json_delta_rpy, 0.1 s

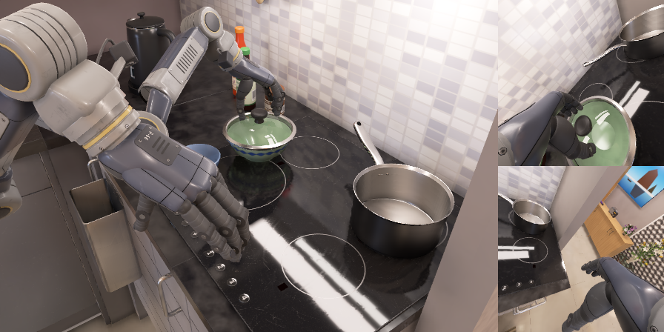R 521 16 249, 0 0 -100, 100 0 0, 96, tips 15 -12 123, 21 106 124, 4 106 125, -13 107 122, -28 104 102. L 505 545 118, 3 -1 -100, -90 -43 -2, 68, tips 15 -5 124, 21 -88 126, 4 -88 125, -12 -89 121, -27 -88 110. Camera 663 -298 576, -18 79 -58, 98 20 -2

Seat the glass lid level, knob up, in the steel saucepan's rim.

{"left": {"position": {"x": 0.2, "y": 0.0, "z": 7.2}, "rotation": {"roll": -1.4, "pitch": -2.0, "yaw": 0.9}}}
